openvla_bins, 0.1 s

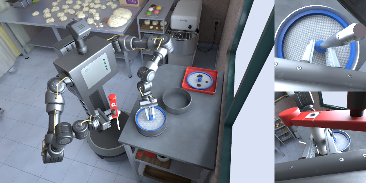R -112 104 996, 77 -38 51, 64 53 -56, 23. L 86 163 1185, 19 96 22, -98 21 -4, 27. Camera 1066, -11 -66 -74

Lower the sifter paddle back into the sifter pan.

128 128 128 128 128 128 26 128 128 128 128 128 128 110
